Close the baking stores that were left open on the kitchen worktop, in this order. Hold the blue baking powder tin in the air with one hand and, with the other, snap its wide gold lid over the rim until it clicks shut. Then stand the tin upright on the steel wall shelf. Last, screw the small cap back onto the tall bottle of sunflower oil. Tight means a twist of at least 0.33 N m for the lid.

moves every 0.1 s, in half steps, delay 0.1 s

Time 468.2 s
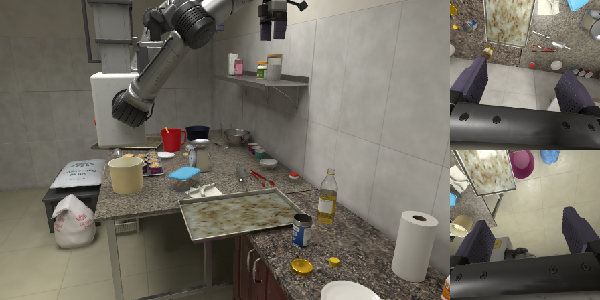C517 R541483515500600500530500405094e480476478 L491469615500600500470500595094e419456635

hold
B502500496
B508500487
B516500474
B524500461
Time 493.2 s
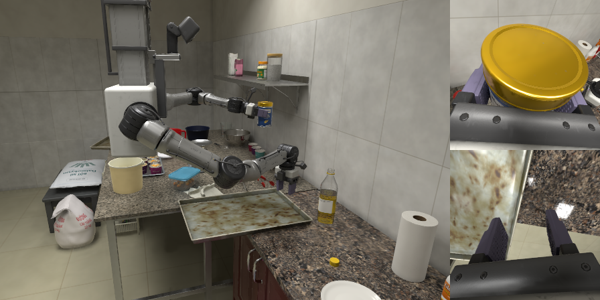C517 R572642559502600498566498425054e506600510 L559563649597516483483500401077e451551710

L478416575500462500500
L477416578500462500500
L477418578502462499500
L477418578502462499500
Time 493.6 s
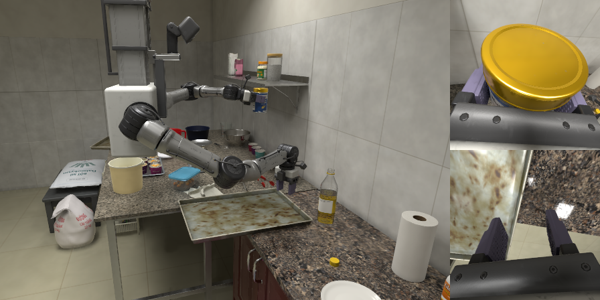C517 R572642559502600498566498425054e506600510 L554546665598517511511500401077e445545712

L476418576500462500500
L476416576500462500500
L476418576500462500500
L477416578500462500500e497466495
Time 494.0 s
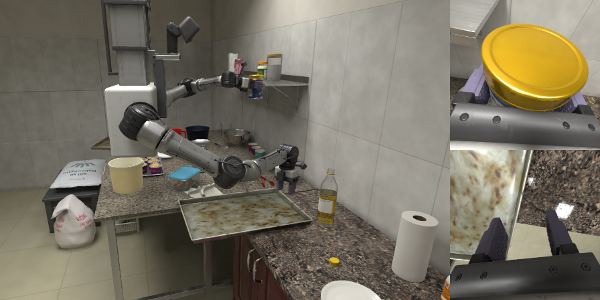C517 R572642559502600498566498425054e506600510 L548529681591517537537500407077e443540713

L481418580502462499500
L493424584502464499500
L513434588499470498500
L537452588499478498500
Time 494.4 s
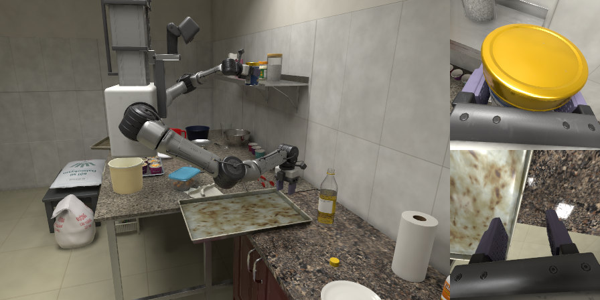C517 R572642559502600498566498425054e506600510 L545513698579517560560500420077e445534711

L556470585502486499500
L572486579
L581494576502498499500
L584500572e552488470
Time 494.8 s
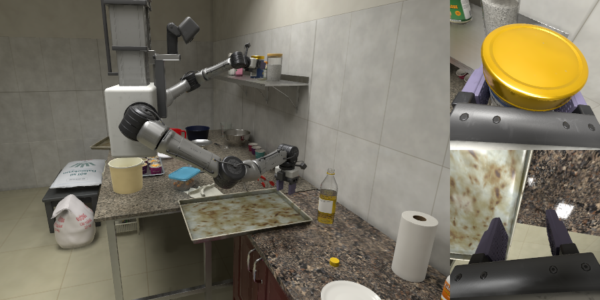C517 R572642559502600498566498425054e506601510 L557507716573517566567500426077e453532706

L580502570
L565514555
L547526538
L527530518
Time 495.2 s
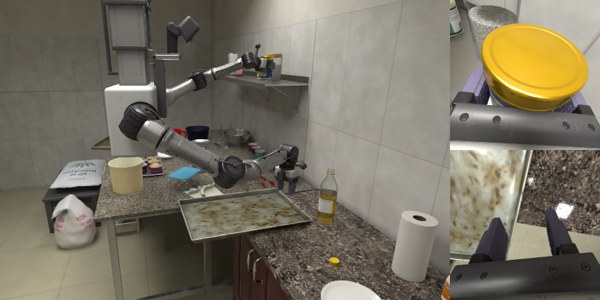C517 R572642559502600498566498425054e506600510 L571508729573516567568500426077e461530702

L512528507
L504522499
L502518499
L500510500
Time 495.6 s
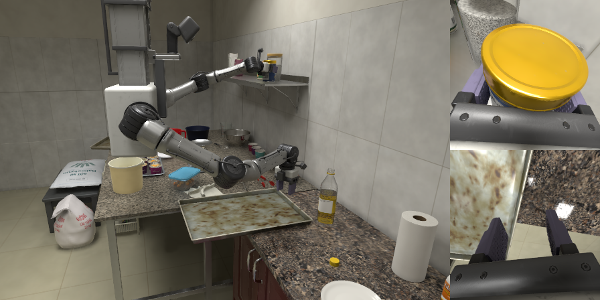C517 R572642559502600498566498425054e506600510 L574515731573516566567500426077e463533701

hold
hold
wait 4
L502496499
hold
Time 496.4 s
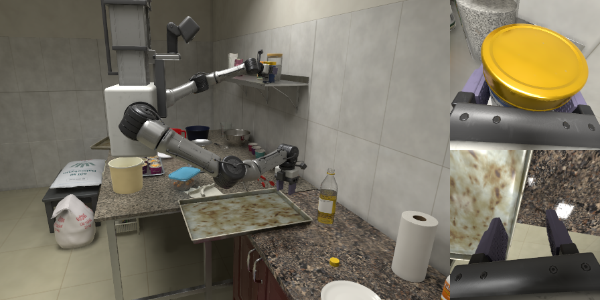C517 R572642559502600498566498425054e506600510 L574516731573516566567500426077e463534701

hold
hold
L501502502
L501506502
L500506500
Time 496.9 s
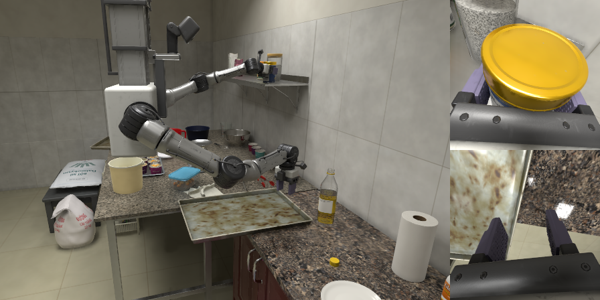C517 R572642559502600498566498425054e506600510 L575516731573516566567500426077e463534701

L500508500
hold
L500510500
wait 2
L498506501
L498504501500500500517
L500502500
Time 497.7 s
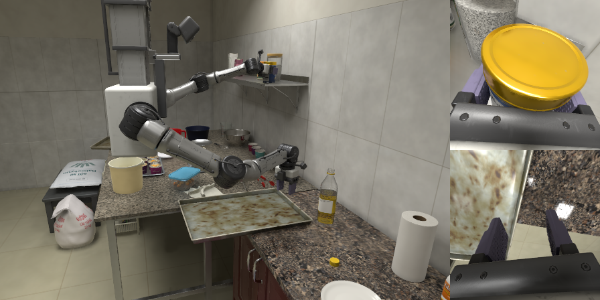C517 R572642559502600498566498425054e506600510 L575516731573516566567500426077e463534701

hold
hold
hold
hold
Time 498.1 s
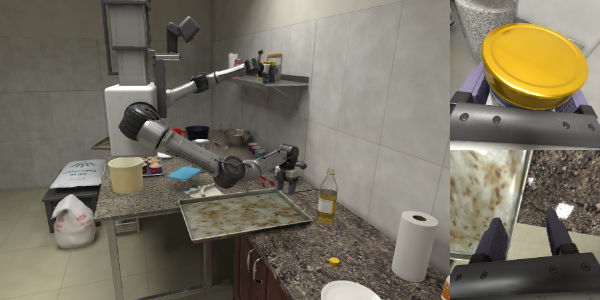C517 R572642559502600498566498425054e506600510 L575516731573516566567500426089e463534701

R501500497500498500508 L497500499
R504500488503492501500 L490502492
R507500471505484504500 L479500483
R514500445509470506500 L461494463
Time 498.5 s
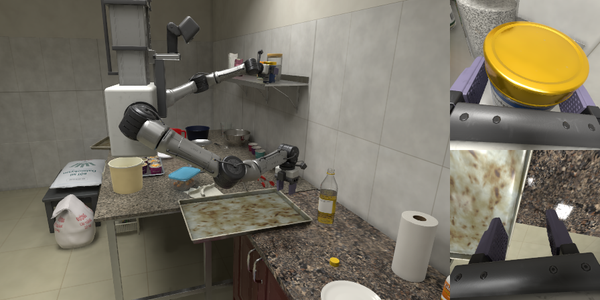C517 R572642558502600499568498426058e506600509 L574516731573516566567500426094e462534702

R520500422516454509500 L443486447
R524500402519444511500 L428486435
R526500394519440511500 L424490428e447496525
R524502391518436509500 L426504422501506502500
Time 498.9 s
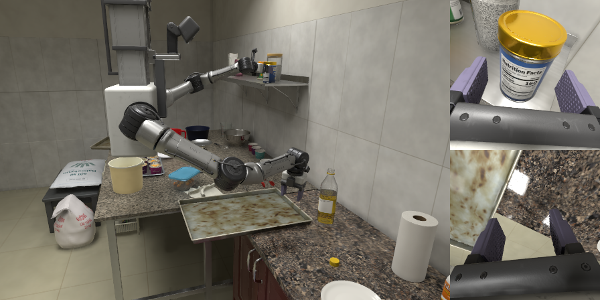C517 R577642540492599510589511455062e508596497 L560514718573516566567500426094e451534708

R520506393517434508500 L439520416502514503500
R511516394515434504500 L465548415505530504500
R504526397510434501500 L494570418509542506500
R491540403506432494500 L510584421512548507500
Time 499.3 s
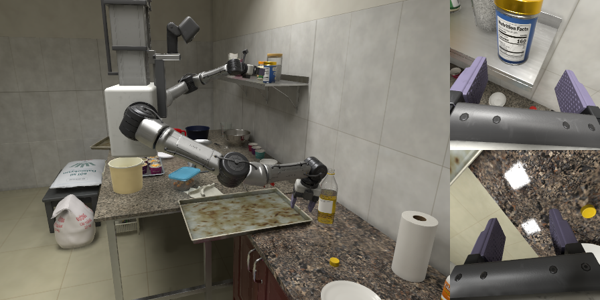C517 R580644520482597515598519497062e509591493 L550518703580515558558502419094e444537712

R481552410502432489500 L518588419511552505500
R469566417496434483500 L518592419511552505500
R461572427495436477500 L516592420512552507500
R459574434493440476500 L516590422512552507500
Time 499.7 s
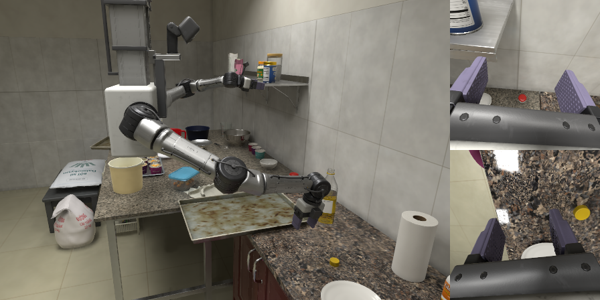C517 R576656499485599507587510549062e502598479 L554538684596515524522513403094e440545714

R461568442493448476500 L515588421511552505500e504516499
R473550460497462481500 L513588422509550503500
R485530477498476489500 L512584420509546503500
R493512490499490496500 L512584420508542504500
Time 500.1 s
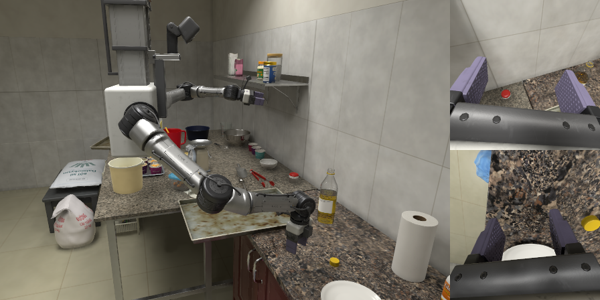C517 R569669488499600500566500575062e492604467 L556557667598518489485521403094e442549714

L510582417507538503500
L507582416505532504500
R501500502500500500500 L507578416502528503500
L506574415501522502500
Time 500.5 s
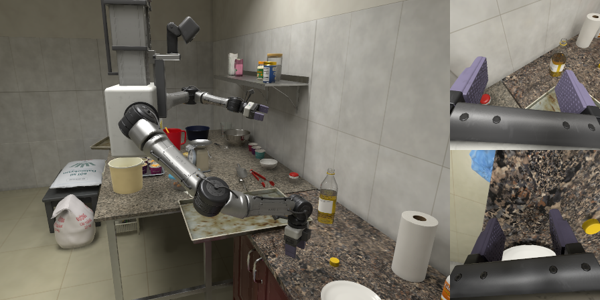C517 R568670487500600500564500577062e492604466 L559574650591522465460524412094e450555711

L505574413499518503500
L504572411497512502500
L504568411496506501500
L501566411494500502500
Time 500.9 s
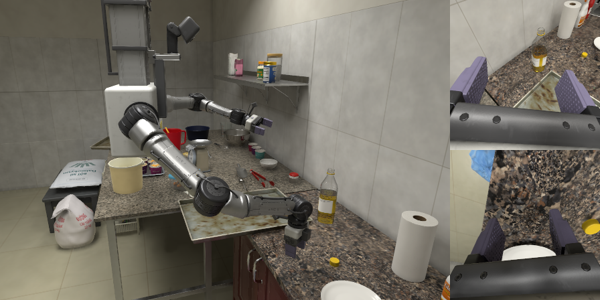C517 R568670487500600500564500577062e492604466 L560590631586523454450523417094e460568704

L500562409493496500500
L500558406490490499500
L500556406488484501500
L499554407486480500500
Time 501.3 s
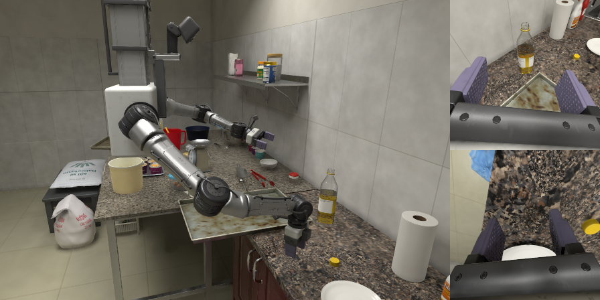C517 R568670487500600500564500577062e492604466 L560603611588520457454517413094e469585692

L499554407486478500500
L497554406486478500500
L497552406487478499500
L497548413487480499500
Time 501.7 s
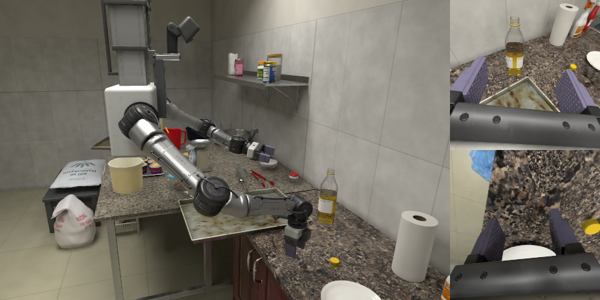C517 R568670487500600500564500577062e492604466 L560614592594516469468508406094e475604673

L498544425488482501500
L498532446491486501500
L498520465496492501500
L500508486
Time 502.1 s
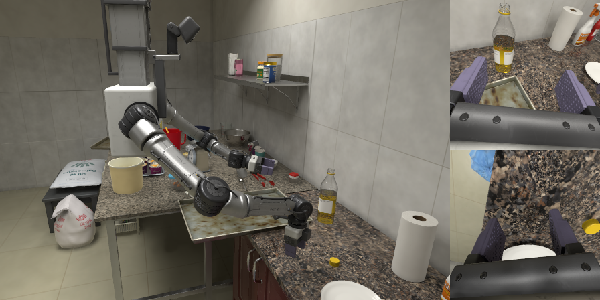C517 R568670487500600500564500577062e492604466 L560622577597514480480500402094e476614658

hold
L500500500500500500500
hold
B501500500
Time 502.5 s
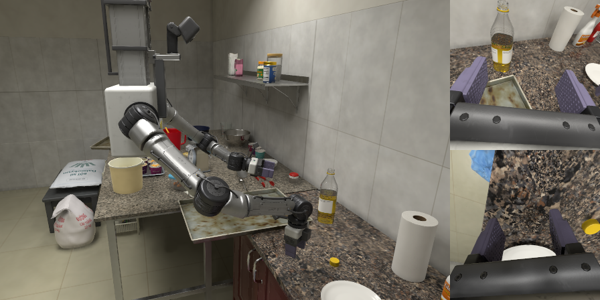C517 R568670487500600500564500577062e492604466 L560623576597514480480500402094e476614657

B508501499
B520504498
B535507496
L508496504 B547509495
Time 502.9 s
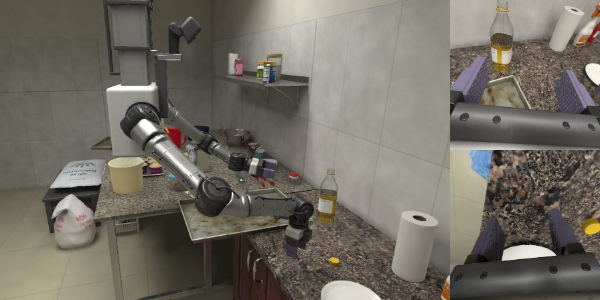C517 R572670488500600500564500576062e498604468 L564623577597514480480500402094e484614659

B555511494
B559512493
B559512493
B555512494
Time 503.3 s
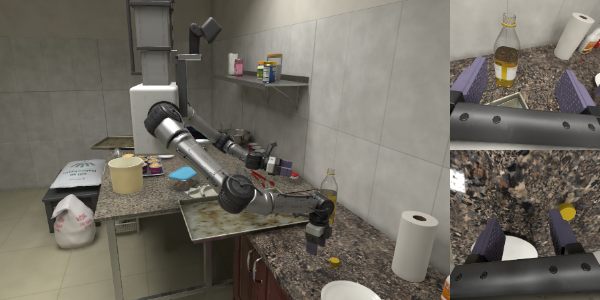C517 R594670492500600500566500575062e520604474 L588623581597514478478500402094e510614665

B547511495
B537508496
B523505498
hold
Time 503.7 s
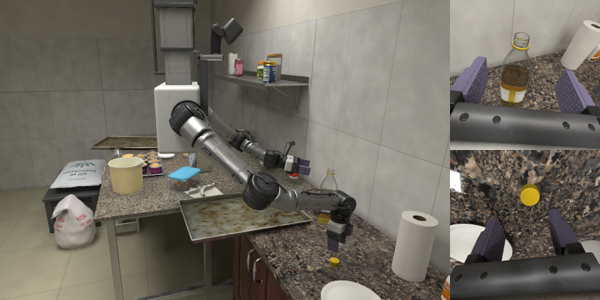C517 R612670496500600500567500574062e535604478 L607623585596514477477500403094e527614669

hold
hold
hold
hold
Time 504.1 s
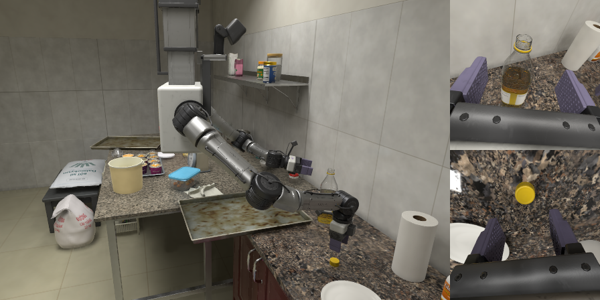C517 R612670496500600500567500574062e535604478 L607623585596514477477500403094e527614669

hold
hold
hold
hold
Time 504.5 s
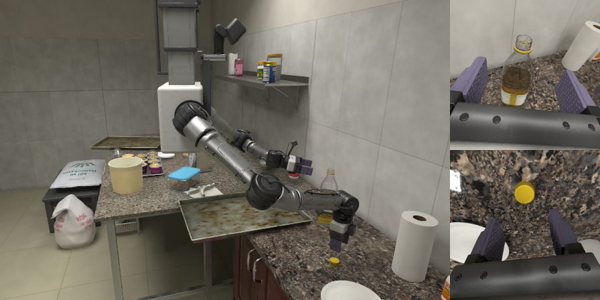C517 R612670496500600500567500574062e535604478 L607623585596514477477500403094e527614669

R498510501500500500497 L503510501
R497522502 L504526499
R496542505 L509550499
R494556506 L515568497
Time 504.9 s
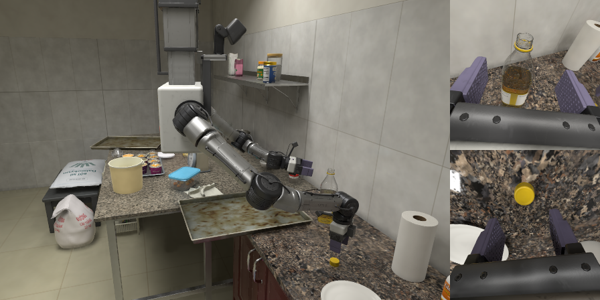C517 R612673496500600500567500574059e535606480 L608627585596514477477500403094e526616668

R494558506500500500497 L519586497
R496550505 L519596497
R499542503499500498497 L521598496
R500536500 L526590495
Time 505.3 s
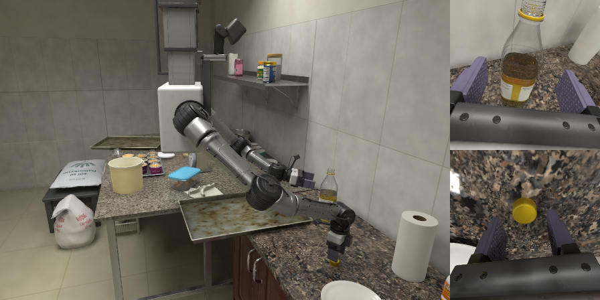C517 R611684497500600500567500574053e536609486 L612645585596514477477500403094e522622660

R500530500500500500497 L532574493
R500522500 L536554493
R500512500 L542536491
L547526491
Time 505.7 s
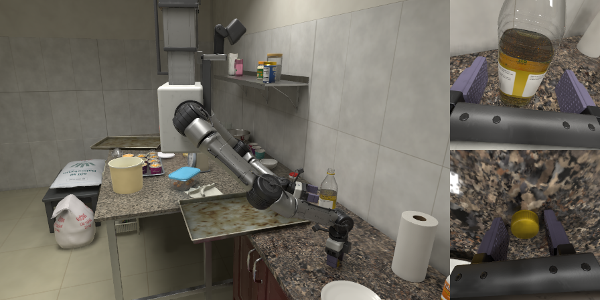C517 R611690498500600500567500574050e537610490 L619660583596514477477500403094e524624649

L549518487
R500500500500500500497 L549514487500500500497
R500500500 L541508490
R500500500500500500497 L529506493
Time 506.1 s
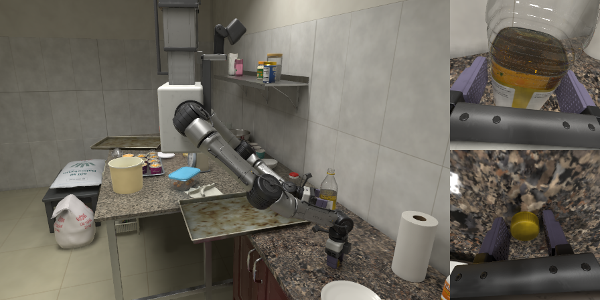C517 R611691497500600500567500574047e537611490 L629663581596514477476500403094e529619636

L515502497
R500500500500500500496 L504502499500500500497
hold
R501500502500500500497 L500500500500500500497
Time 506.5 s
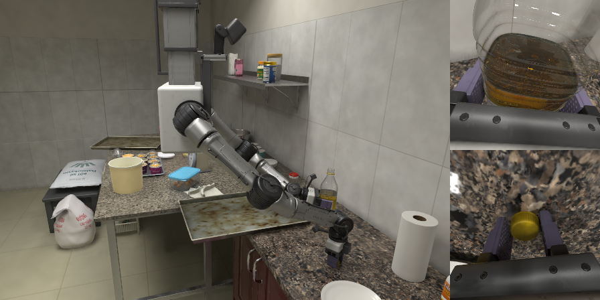C517 R611691497500600500567500574040e537611490 L632664580596514477476500403088e530618633

hold
R500500500500500500497 L500500500500500500497
hold
R500500500500500500497 L498500501500500500497
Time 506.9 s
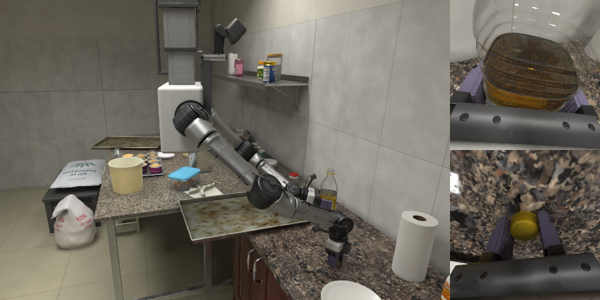C517 R611691497500600500567500574036e537610490 L632664580596514477476500403082e530618633

R500500500
R500500500500500500497 L500500500500498500497
hold
L500500500500500500497
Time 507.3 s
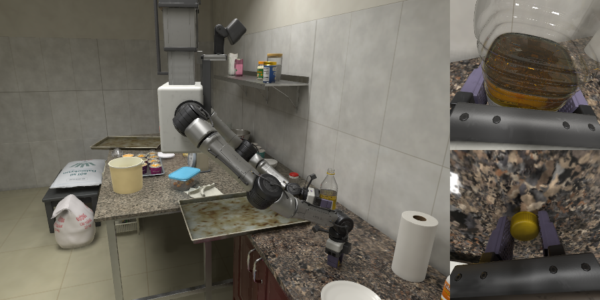C517 R611691497500600500567500574036e537610490 L632664580596514477477500403078e530618633

L500500500500500500497
L500500500500500500497
hold
L500500500500500500497
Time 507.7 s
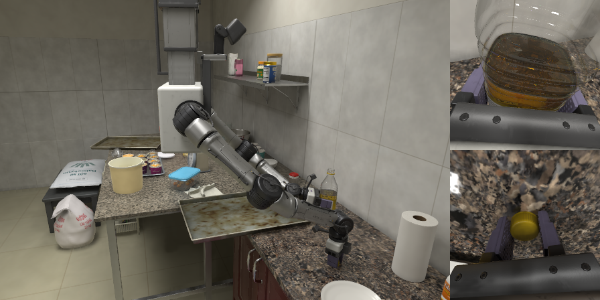C517 R611691497500600500567500574036e537610490 L632664580596514477477500403078e530618633

hold
L500502500
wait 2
R500486500
R501470502
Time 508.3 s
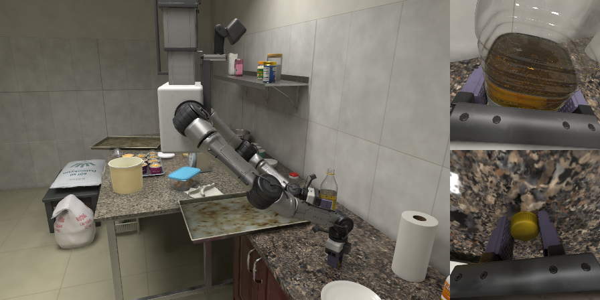C517 R611690497500600500567500574036e537610490 L632664580596514477477500403078e530618633

R502444511500498500500
R505424526500496500500
R510412544500492500500
R514412558500490500500
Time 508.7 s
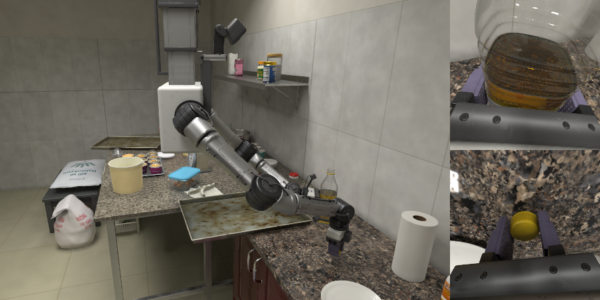C517 R612675502500600500565500576036e536607482 L632664580596514477477500403078e530618633

R516412568501488502500
R516412568501488502500 L498502501
R515410569500488500500
R514412568500488500500
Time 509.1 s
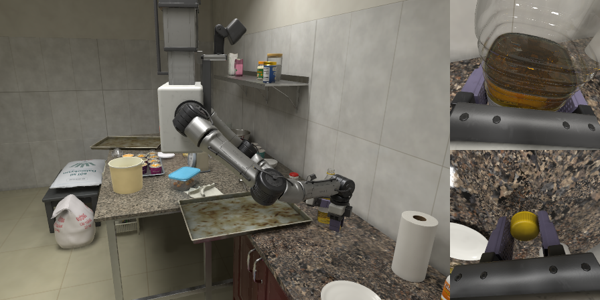C517 R616656517501600500558500582036e541602484 L632664580596514477477500403078e530618633

R514412568500488500500
R515412569501488502500
R516412571501488502500
R516416571500488500500
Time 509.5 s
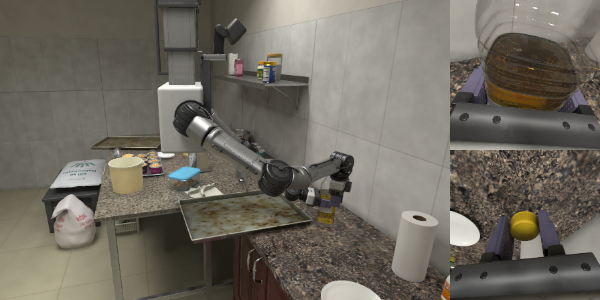C517 R619637532500600500550500586036e548595491 L632664580596513477477500403078e530618633

R516420575500486500500
R516426583500486500500
R519436590500486500500
R520448595500486500500
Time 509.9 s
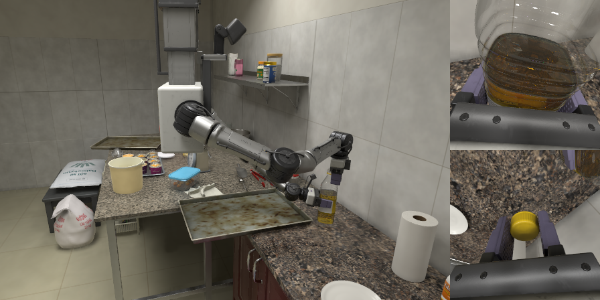C517 R622621549500600500541500591036e555587503 L632664580596513477477500403078e530618633

R522466603500484500500
R523484607500484500500
R522496603500486500500
R519500590500488500500
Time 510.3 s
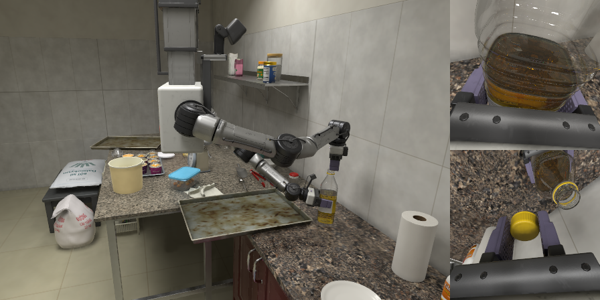C517 R627617571500600500531500595036e560579525 L632664580596513477477500403078e530618633

R514502565500490500500
R509502542
R505500518
hold
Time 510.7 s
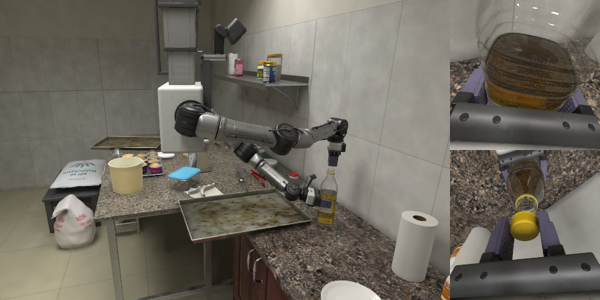C517 R629617581500600500527500596036e560575536 L632664580596513477477500403078e530618633

hold
R499502498500498500500
hold
hold
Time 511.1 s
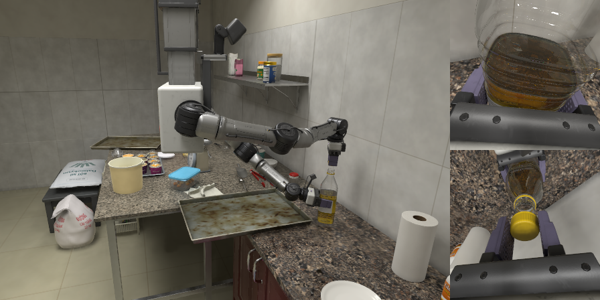C517 R629617581500600500526500597036e560575537 L632664580596514477477500403078e530618633

R498510501502500499490
R499520503502498499490
R498524501500486500490
R498520501500470500500
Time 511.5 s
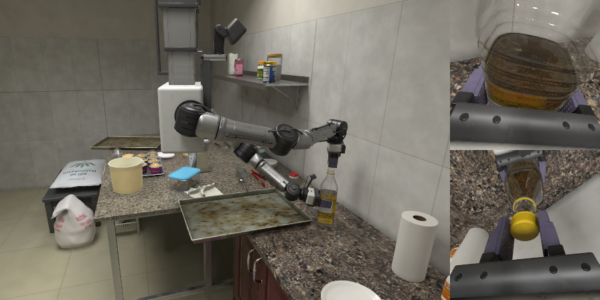C517 R629620581500600500522500598035e560576538 L632664580596514477477500403078e530618633

R498516501500464500500
R500510500500462500500
R498508501500462500500
R498506501500462500500
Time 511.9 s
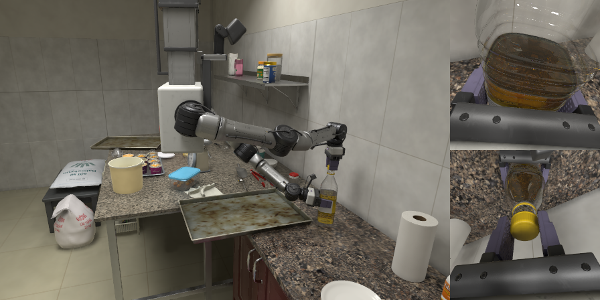C517 R629622581500600500494500600035e560577538 L632664580596514477477500403078e530618633

R500506500500462500500
R500506500500466500500
R498504501500478500500
R498502501
